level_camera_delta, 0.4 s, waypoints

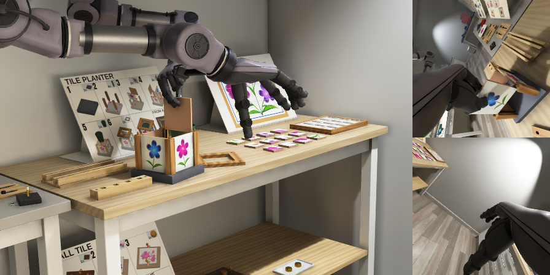R 114 221 1196, 40 92 3, 74 -33 59, 96, tips 15 -12 123, 26 105 124, 5 106 125, -16 106 122, -40 102 103. L -93 288 1850, 27 91 -31, 68 5 73, 0, tips 15 -39 124, 21 -54 125, 5 -53 126, -12 -43 56, -28 -40 51. Base. Camera 494, -1 21 98, 100 3 0

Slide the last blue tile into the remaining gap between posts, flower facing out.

R500500500t500500500i500500500m500500500r500500500l500500500 L500540500500501500500t505468484i499518491m500518490r500500500l500500500 B500500500
